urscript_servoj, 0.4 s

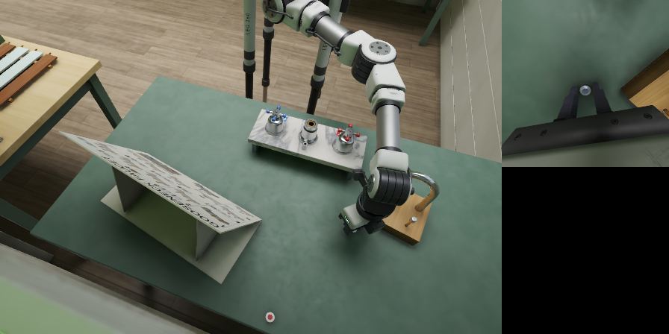R joints -63 88 92 57 91 87 145, 786 382 14, 0 0 -100, -66 75 0, 27. Torso joints 588. Base. Camera 1125 220 719, -51 -19 -84, -34 94 0
servoj([-1.1052, 1.5337, 1.5986, 0.9888, 1.5861, 1.5260, 2.5324])
rq_move(192)
set_torso([0.588])
set_base([0.000, 0.000, 0.0000])

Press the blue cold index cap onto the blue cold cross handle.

servoj([-1.1066, 1.5402, 1.5948, 0.9919, 1.5805, 1.5336, 2.5337])
rq_move(254)
